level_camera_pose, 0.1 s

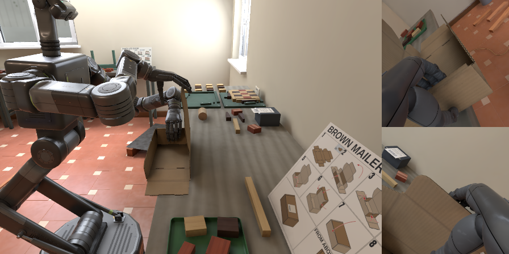R -67 261 944, 37 93 6, 91 -38 16, 96, tips 15 -12 123, 21 107 124, 4 106 126, -13 107 121, -27 103 103. L -105 489 1034, -1 98 -22, 3 22 98, 37, tips 15 -22 123, 21 -72 125, 4 -75 125, -13 -74 122, -28 -73 109. Base. Camera 1304, -1 39 92, 100 2 0
R483565486537593506591462516096t500500500i500500500m500500500r500500500l500500500 L474622509499598478503522598037t500500500i500500500m500500500r500500500l500500500 B500500500

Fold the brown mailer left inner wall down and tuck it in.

Rt500501501i500499501l500502500 L474624509500600495506505600028t500494499i500505499m500502500r500501500l500502500
